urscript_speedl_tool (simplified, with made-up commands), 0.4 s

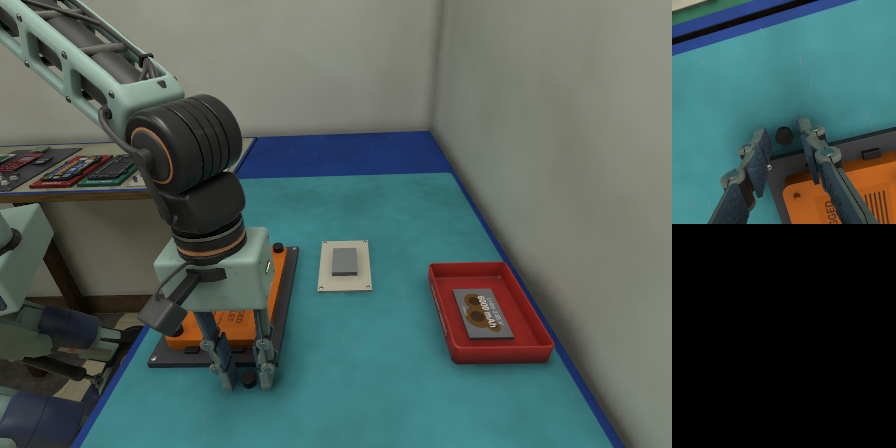R -123 378 298, 1 100 0, -100 1 2, 32. Base. Camera 400, -2 52 86, 100 4 0

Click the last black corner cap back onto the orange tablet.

speedl(in_tool([0.000, 0.000, 0.000, 0.00, 0.00, -0.02]), a=5)
rq_move(244)
set_base([0.000, 0.000, 0.000])
